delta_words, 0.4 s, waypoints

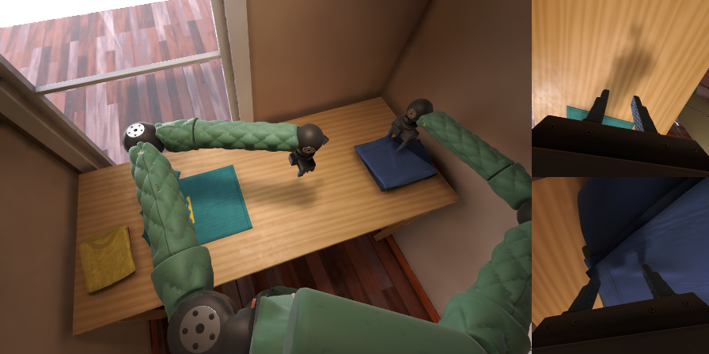R 605 914 678, 0 100 0, 33 0 -95, 74. L 123 788 462, -3 100 8, 33 9 -94, 40. Base. Camera 1001, 0 88 47, 100 0 0

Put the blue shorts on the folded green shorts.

R down 34 tipaway 0 L right 0 B500500500
